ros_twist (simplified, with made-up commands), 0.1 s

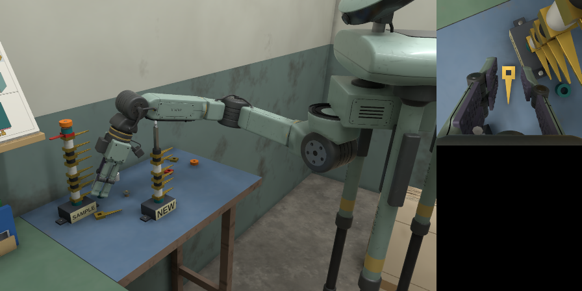R 844 47 96, 36 26 -90, 59 -81 0, 31. Base. Camera 460 923 608, 6 -92 -39, -100 -8 3

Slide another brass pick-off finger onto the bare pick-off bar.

twist: {linear: {x: 0.005, y: -0.005, z: -0.082}, angular: {x: 0.00, y: 0.00, z: 0.00}}
gripper: {position: 0.031}
cmd_vel: {linear: {x: 0.000, y: 0.000}, angular: {z: 0.00}}
